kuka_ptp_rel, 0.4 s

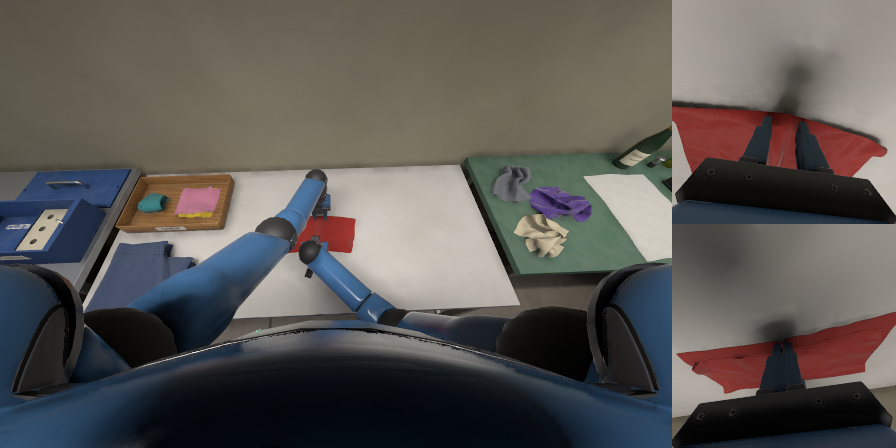R joints -46 9 80 -22 -69 51, 474 75 18, 49 -1 -87, 2 100 0, 2. L joints -15 42 32 1 -78 -164, 612 68 23, -7 0 -100, 1 -100 0, 34. Torso joints 746. Base. Head 0 60. Camera 96 0 855, 50 0 -87, 0 -100 0

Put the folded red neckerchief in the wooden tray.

R: GRIP(1.8)
L: PTP_REL {A1 0.03, A2 1.69, A3 -4.91, A4 0.01, A5 3.22, A6 -0.10}
